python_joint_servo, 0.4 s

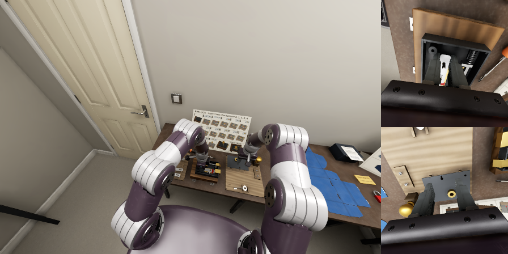R joints 3 38 26 83 0 32 -5, 496 -213 1021, 1 0 -100, -2 100 0, 42. L joints -21 42 33 83 11 20 -79, 438 30 954, 0 -7 -100, 100 2 0, 19. Torso joints 869. Base. Camera 23 17 1748, 69 16 -70, 22 -98 0
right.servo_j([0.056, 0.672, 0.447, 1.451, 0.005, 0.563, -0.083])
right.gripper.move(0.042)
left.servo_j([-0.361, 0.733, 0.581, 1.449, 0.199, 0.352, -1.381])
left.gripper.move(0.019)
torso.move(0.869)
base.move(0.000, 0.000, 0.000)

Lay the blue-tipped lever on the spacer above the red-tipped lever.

left.servo_j([-0.363, 0.736, 0.579, 1.449, 0.188, 0.354, -1.368])
left.gripper.move(0.024)
